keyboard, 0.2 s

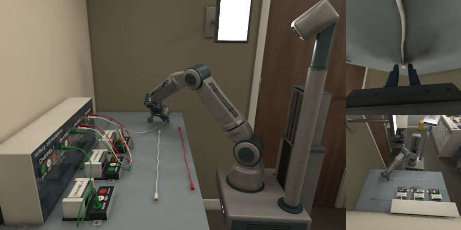R -33 505 1413, 35 71 62, -87 1 49, 20. Base. Camera 530, 1 32 95, 100 -2 0

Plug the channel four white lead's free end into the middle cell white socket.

> d2 f7 w5 x5
